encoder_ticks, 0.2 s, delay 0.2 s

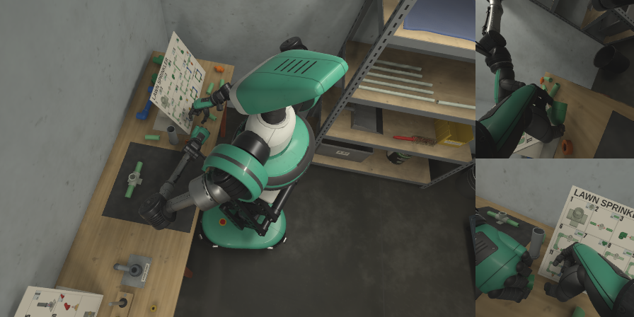R joints 43 63 -82 119 17 -26 71, 387 -89 97, 2 38 -93, 92 36 17, 24, tips 15 20 124, 15 74 126, 7 44 74, -10 40 66, -22 39 59. L joints 49 42 -98 109 17 -15 -1, 340 -39 49, 45 -24 -86, 10 97 -21, 23, tips 15 -20 124, 15 -73 125, 6 -44 64, -9 -41 58, -21 -40 52. Torso joints 361. Base. Camera -114 503 1305, 17 -39 -90, -85 -52 7
2533,2760,1116,3398,2245,1753,2851,24,15,20,124,15,74,126,7,44,74,-10,40,66,-22,39,59,2606,2528,937,3284,2242,1878,2035,23,15,-20,124,15,-73,125,6,-44,64,-9,-41,58,-21,-40,52,361,0,0,2048

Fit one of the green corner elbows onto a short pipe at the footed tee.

2533,2760,1116,3397,2245,1753,2851,24,15,20,124,15,74,126,7,44,74,-10,41,65,-21,39,59,2676,2562,924,3373,2296,1828,2037,8,15,-33,122,16,-61,123,6,-45,63,-10,-42,57,-21,-41,52,361,0,0,2048
